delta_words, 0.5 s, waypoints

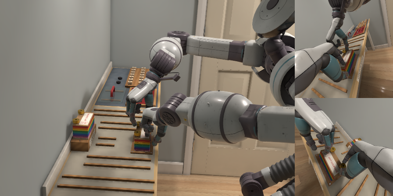R -7 600 1352, 1 100 -4, -85 -1 -53, 11, tips 24 36 153, 23 79 155, 9 55 87. L 40 613 1238, -12 96 26, 52 29 -81, 16, tips 22 -32 153, 23 -84 155, 9 -54 93. Base. Camera 681, 2 35 94, 100 -4 0

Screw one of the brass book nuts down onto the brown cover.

R right 0 tipaway 0 close 8t481506500i518493500m500500500 L down 3 near 1 tipaway 0 close 1t500500500i500502500m499500499
